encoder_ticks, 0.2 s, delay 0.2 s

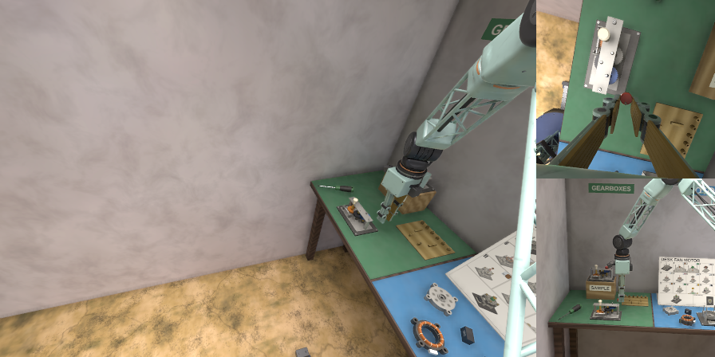R joints -10 44 101 0 34 -41, 808 142 917, 1 0 -100, 78 -62 1, 24. Torso joints 158. Camera 53 255 1598, 66 41 -63, 53 -85 0
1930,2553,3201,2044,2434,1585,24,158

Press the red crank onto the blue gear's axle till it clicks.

1883,2539,3187,2050,2468,1698,12,158
